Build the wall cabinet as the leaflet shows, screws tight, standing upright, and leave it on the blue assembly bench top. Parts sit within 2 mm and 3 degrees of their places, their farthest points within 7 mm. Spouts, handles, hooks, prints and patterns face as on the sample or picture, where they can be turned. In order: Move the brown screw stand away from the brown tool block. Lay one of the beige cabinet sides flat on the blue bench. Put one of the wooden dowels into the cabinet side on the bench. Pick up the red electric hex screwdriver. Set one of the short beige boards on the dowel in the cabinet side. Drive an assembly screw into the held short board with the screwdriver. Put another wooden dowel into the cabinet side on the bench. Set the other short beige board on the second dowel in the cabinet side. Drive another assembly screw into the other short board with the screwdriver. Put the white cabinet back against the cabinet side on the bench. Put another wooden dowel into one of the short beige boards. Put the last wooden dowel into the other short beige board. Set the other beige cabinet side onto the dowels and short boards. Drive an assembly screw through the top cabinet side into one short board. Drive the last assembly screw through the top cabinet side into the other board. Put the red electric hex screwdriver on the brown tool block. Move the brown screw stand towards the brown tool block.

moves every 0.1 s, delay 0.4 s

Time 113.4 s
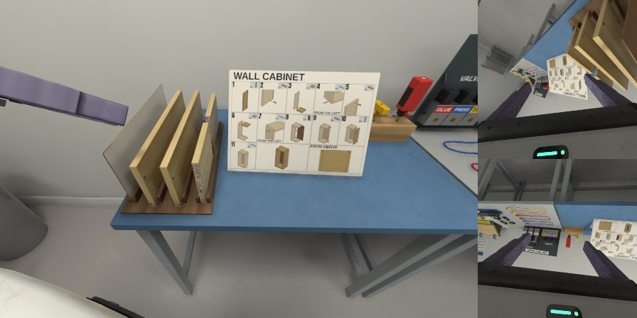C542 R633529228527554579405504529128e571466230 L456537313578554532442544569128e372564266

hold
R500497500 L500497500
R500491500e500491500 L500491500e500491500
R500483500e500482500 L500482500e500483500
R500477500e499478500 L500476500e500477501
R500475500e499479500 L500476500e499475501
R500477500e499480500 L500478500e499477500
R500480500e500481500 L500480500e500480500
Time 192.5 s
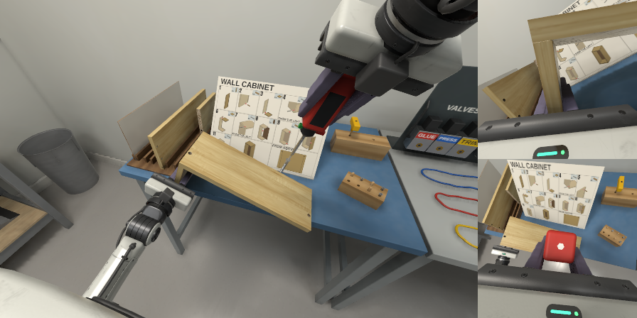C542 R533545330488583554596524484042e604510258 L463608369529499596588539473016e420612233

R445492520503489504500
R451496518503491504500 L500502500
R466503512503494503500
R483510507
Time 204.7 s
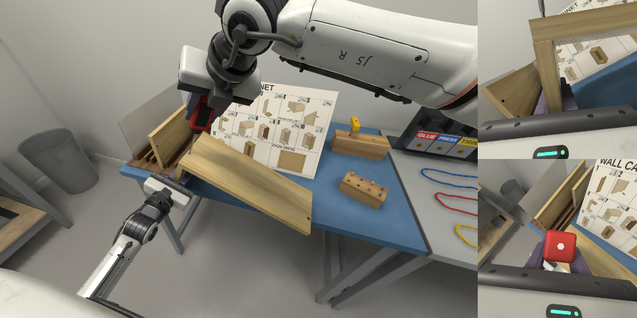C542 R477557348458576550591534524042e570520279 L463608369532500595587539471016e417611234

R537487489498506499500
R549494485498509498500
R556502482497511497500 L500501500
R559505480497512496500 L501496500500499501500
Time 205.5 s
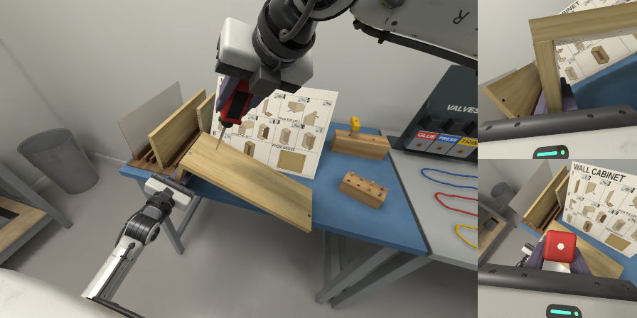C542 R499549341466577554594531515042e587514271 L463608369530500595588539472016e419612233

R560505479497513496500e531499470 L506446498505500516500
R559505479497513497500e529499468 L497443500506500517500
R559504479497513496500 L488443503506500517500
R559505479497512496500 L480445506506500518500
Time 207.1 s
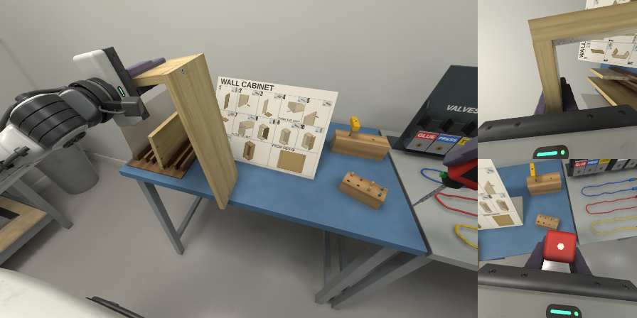C542 R600558305521587545582509444042e630521219 L457535371529501596517598494016e378569276

R547503482498510496500 L554494484505501516500e555502542
R535502486498507497500 L556498483505502517500e557499535
R521500492499505499500 L556502484505502517500e556496528
R509499497 L556506484505501516500
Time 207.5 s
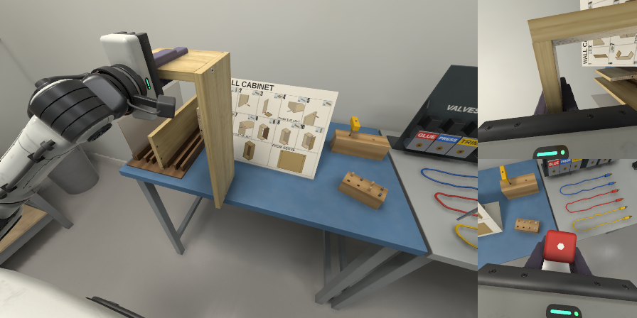C542 R618559299530587539574504433042e632525210 L472529366529501596498600500016e393573293

L555510484505501516500
L555514485505502517500
L553517486504502516500
L552519485504501514500
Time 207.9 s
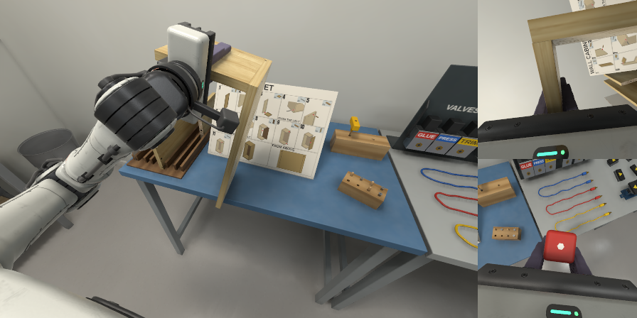C542 R634560293537587533566500424042e633527204 L496526359529500596474596508016e420572311

L552520483504501513500
L549525484504501514500
L540532487504501516500
L524544492505501519500
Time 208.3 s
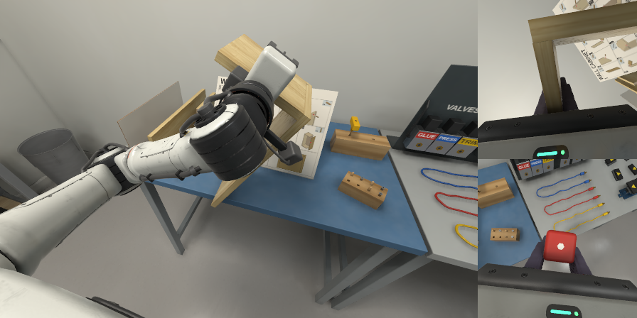C542 R635560292538587532565500424042e633527204 L520531352529500596449585515016e442568316

L509552497506501521500
L496556501506500521500
L492556502505500519500e485509498
L494556501504499518500
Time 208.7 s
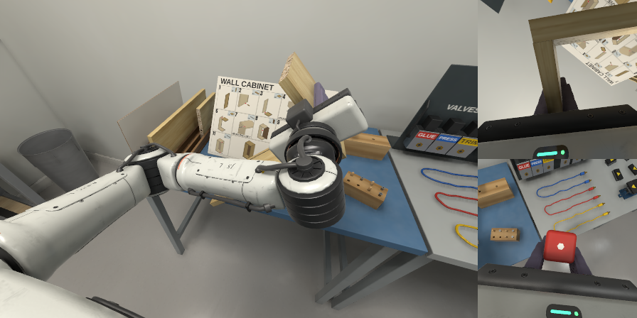C542 R635560292538587532565500424042e633527204 L541543345529500596429568521016e459568314

L500555499504499517500
L509554496503499516500
L515550495503500514500
L515543494503500512500
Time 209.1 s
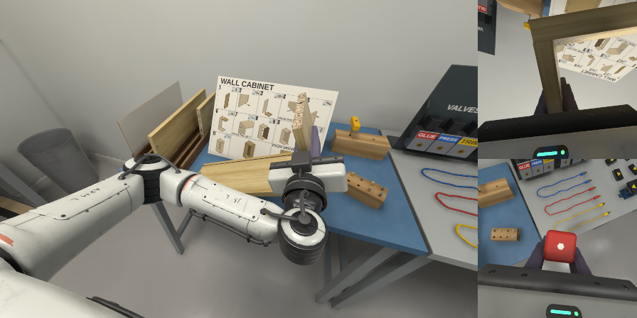C543 R635560292537587532565500424042e633527204 L542568345530499595412538528016e454572313

L511534495502500509500
L507523497501500506500
L504513498500500503500
L501505499500500501500
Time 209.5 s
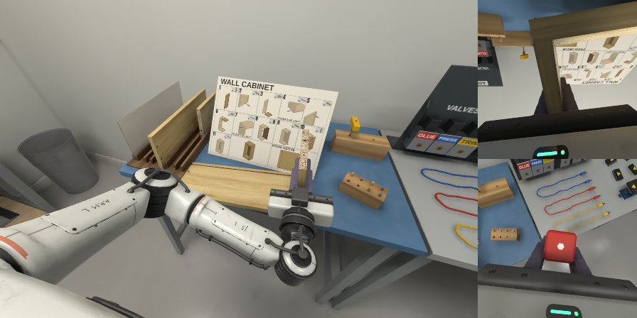C542 R635561292538587532565500424042e633528204 L546592344529500596405512529016e458579308

hold
hold
hold
hold
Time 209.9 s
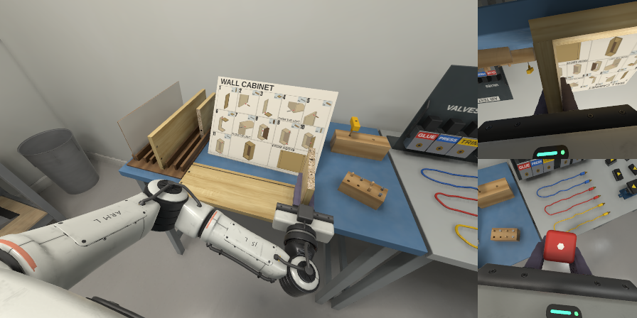C542 R635561292538587532565500424042e633528204 L549604343530500595405500530016e462583305

R499499499
hold
R499499499
hold
hold
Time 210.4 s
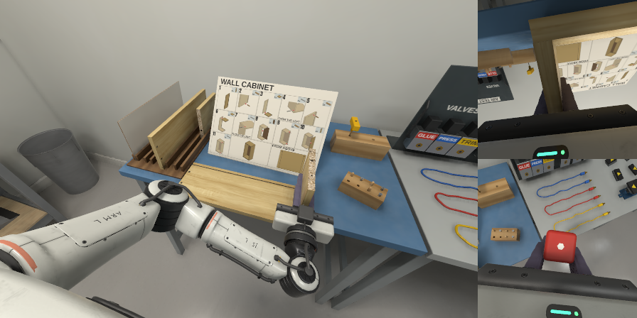C542 R635561292537587532565500424042e633528204 L549604343530500595405500530016e462583305

L499501500500499500524
hold
hold
hold
hold
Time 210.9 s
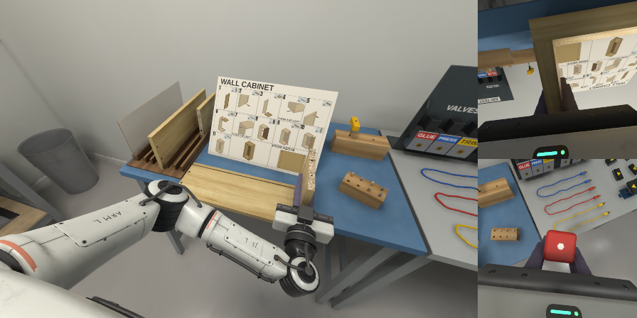C542 R635561292537587532565500424042e633528204 L549604343530500595405500530016e462583305

L500493499e501495504
L499485497e500492506
L498470495e499488509
L497455493e499483511
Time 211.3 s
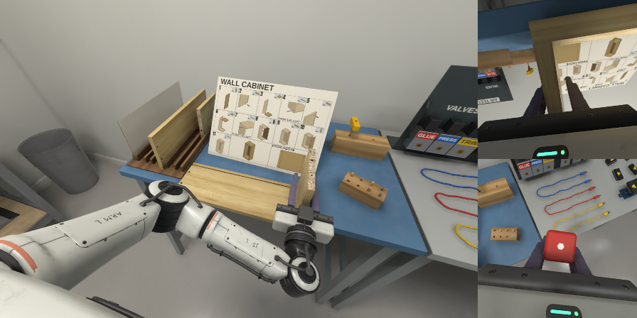C542 R635561292538587532565500424042e633528204 L549604343529500596404500529040e462583304

L497446491e500479512
L497443490500500499476e503478511
L499451493496499495500
L502465497490498489500
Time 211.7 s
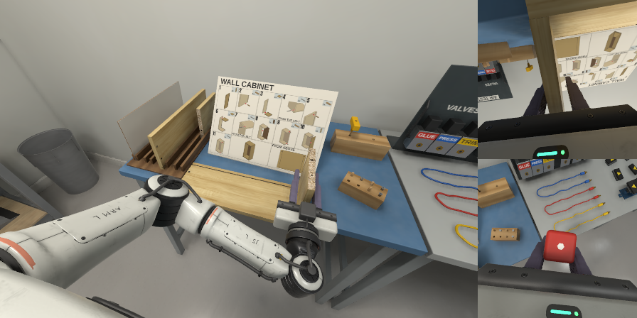C542 R635560292537587532565500424042e633528204 L549597341529500596404500529040e462579307

L506478500485497484500
L509488503482496480500
L510493503481496478500
L510495502480496478500
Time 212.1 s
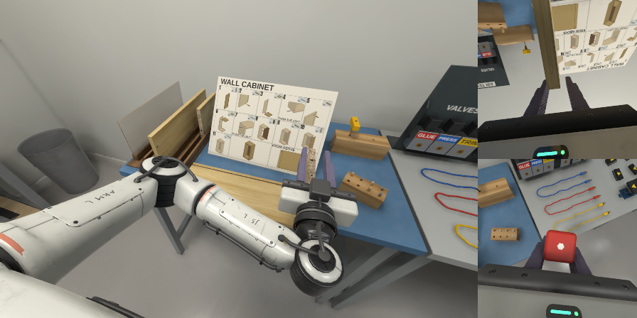C542 R635561292538587532565500424042e633528204 L548574338529502596404504529040e463571311

L510497501479495478500
L510499500479494478500
L510501499480494479500
L510502498480494480500
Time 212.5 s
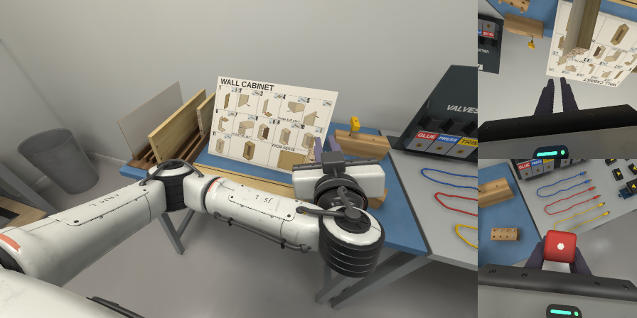C542 R635561292538587532565500424042e633528204 L551567338527520594409538518016e469573308

L510502497479494480500
L510503496478494480500
L510504495478493480500
L510504494478493480500e511505488
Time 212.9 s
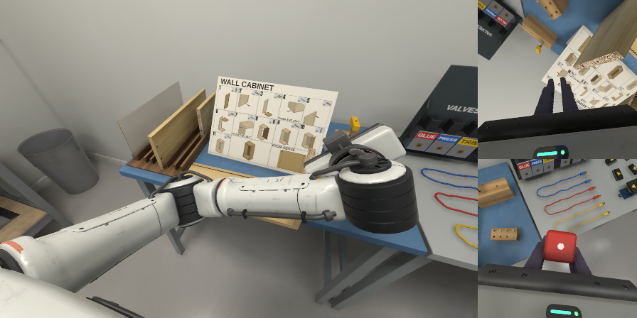C542 R635560292538587532565500424042e633528204 L556566338529541587427568493016e475577303

L509504494478493481500e505498498
L509502494478492482500e499492507
L509501493477492482500e496491510
L509501492476492483500e493493510
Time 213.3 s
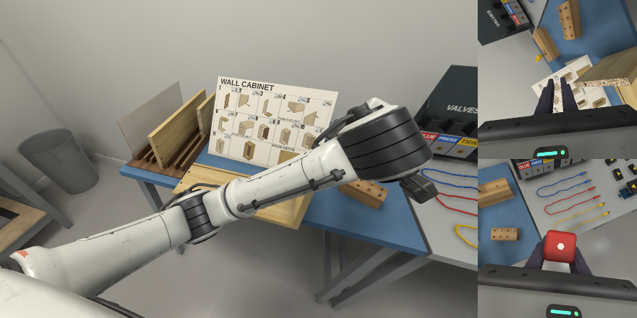C542 R635560292538587532565500424042e633528204 L561568337537558573452579462016e482580296

L509500492476493483500e492493511
L509498492476493483500e490495511
L507498493475492484500e491497508
L507496492475492485500e491500505
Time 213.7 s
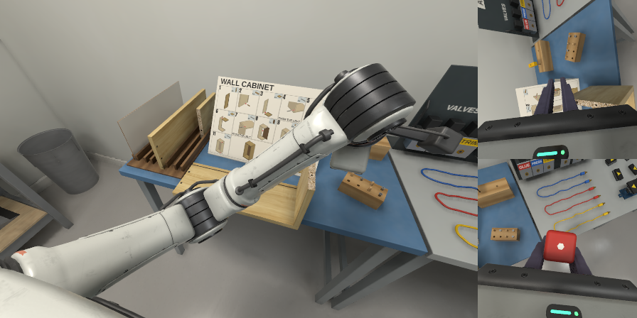C542 R635560292538587532565500424042e633528204 L565569334547568555480569431016e482578297

L507496492476493485500e494504501
L506496493477494486500
L505496495482495490500e500507495
L503497496488496494500e496501502
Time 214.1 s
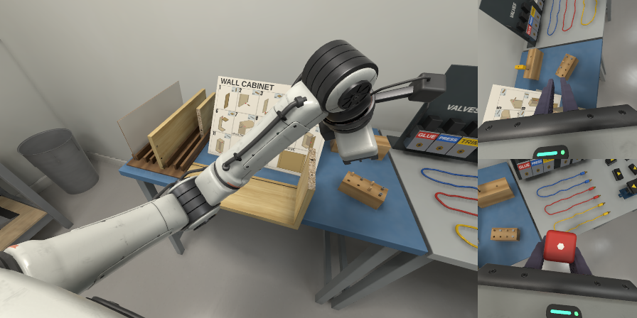C542 R635560292537587532565500424042e633528204 L569568330560572535504540409016e478576301

L501498498494498497500e494499504
hold
L500500500
hold
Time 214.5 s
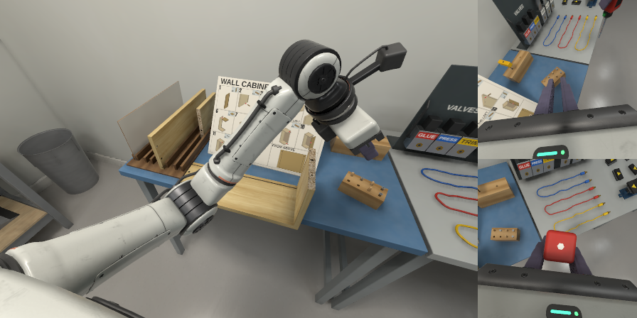C542 R635560292538587532565500424042e633528204 L571567327571568517519506402016e477578301

hold
B505500500
B515500500
B528500500
B540500500
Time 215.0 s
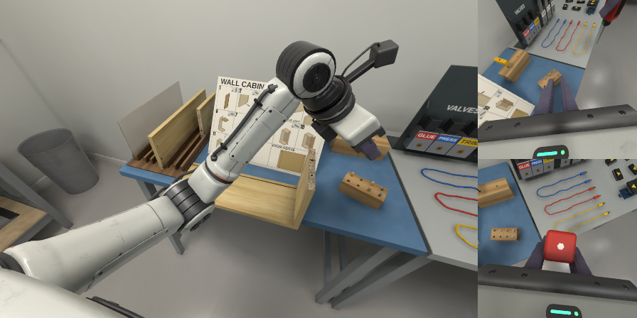C542 R635561292538587532565500424042e633528204 L572566327573567515520500402016e476578302

R500500502 B550500500
B557500500
B560500500
B561500500
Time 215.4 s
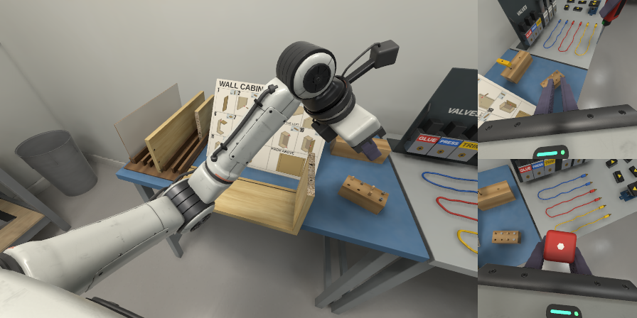C542 R635560292538587533565500424042e633528204 L572566327573567515520500402016e476578302

B558500500
B553500500
B545500501
L499499499500500499500 B534500501
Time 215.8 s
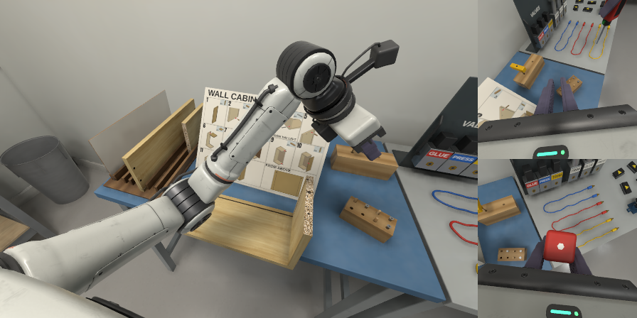C542 R634560292537587532565500424042e633528204 L572566327573567515520500402016e476578302

B521500500
B509500499
hold
hold
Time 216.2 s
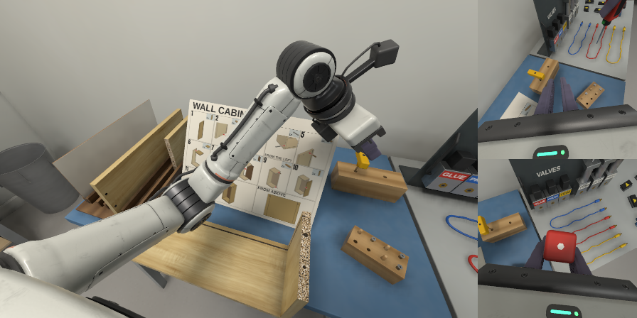C543 R634561292537587532565500424042e633528203 L572567327573567515520500402016e476578301

hold
hold
hold
hold
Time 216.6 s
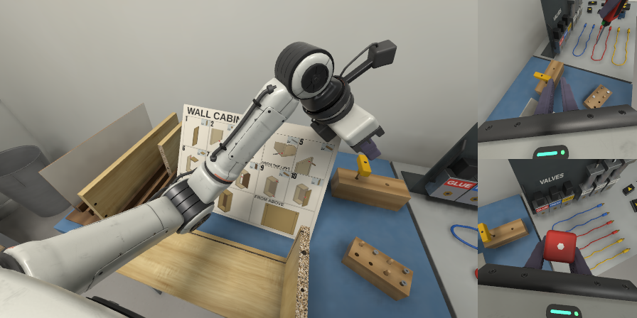C542 R634560292537587532565500424042e633528204 L572566327573566515520500402016e475578301

L503508488499500503500
L506518474498499507500
L510528461498498510500e507499497
L513534451497498512500e505491503
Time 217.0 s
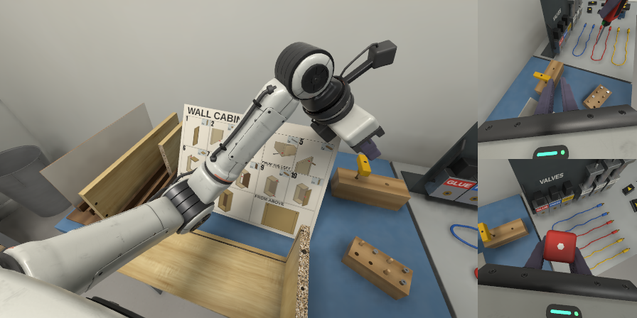C542 R634560292538587532565500424042e633528204 L572566327573566515520500402016e475578301

L512537448497498514500e509484504
L512537447496498514500e515480503
L512537447496498514500e518476502
L511537450497499513500e521472500
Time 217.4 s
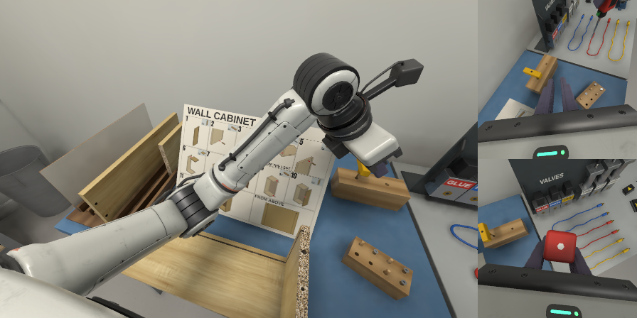C542 R634560292538587532565500424042e633528204 L575574317567573514522499402016e478579300

L507539466497499509500e513484498
L504538482498499505500e504502495
L501523492
L500507498
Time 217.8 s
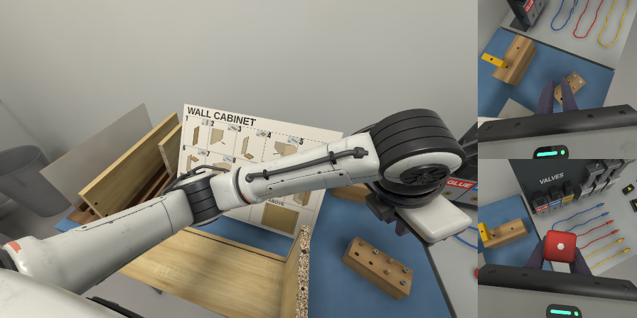C542 R634560292538587532565500424042e633528204 L580590293549586513526500403016e484570301

L500500500
hold
hold
hold
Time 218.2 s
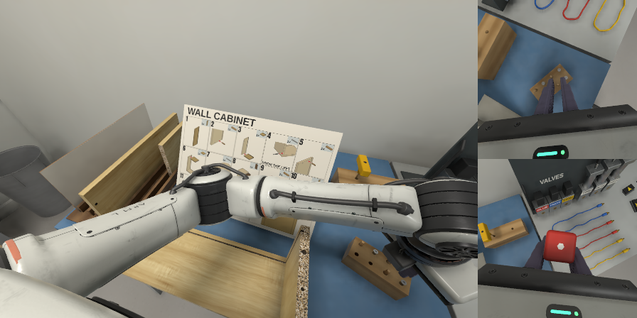C542 R634561292538587532565500424042e633528204 L582605283541591512527501404016e488568299

hold
L500499500
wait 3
L500507500
L500514501
L500517501
L500516500499501500500
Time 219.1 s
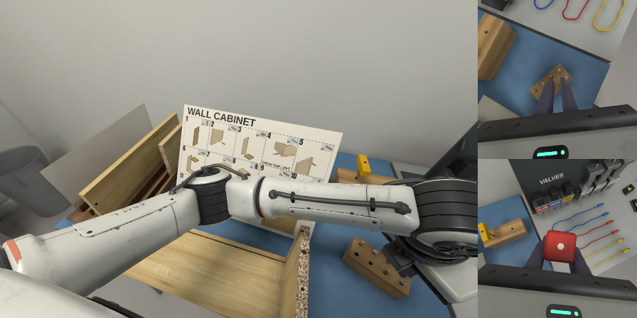C542 R634561292538587532565500424042e633528204 L582605283541591512527500404016e488568299

L500514500
L500512500500500500484
L500507500
hold
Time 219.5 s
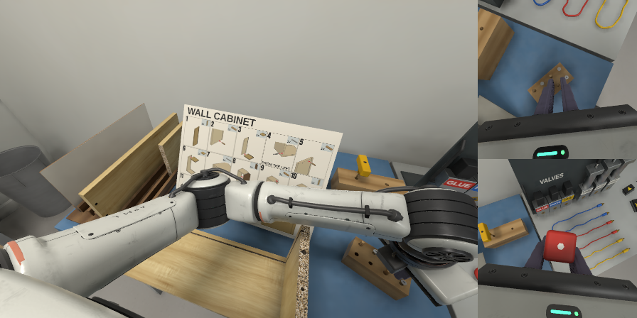C542 R634561292538587532565500424042e633528204 L583610284541591512527500404016e487570299

hold
hold
hold
L500498500
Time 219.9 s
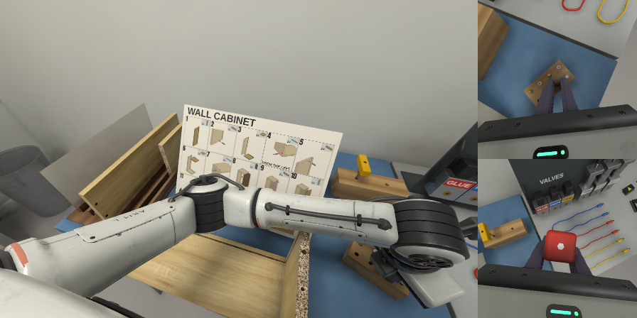C542 R634561292538587532565500424042e633528204 L583615284541591511526500403016e486573298

L500491500
L499482500
L492472501500501500500
L483464503500502500500
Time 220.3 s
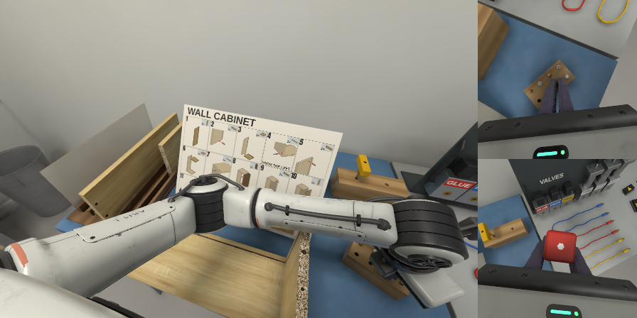C542 R634561292538587532565500424042e633528204 L583615284541591511526500403006e486573298

L472460505500503501500
L463458507500504501500
L460457508500505500500e476480523
L459457509500505501500e472469527
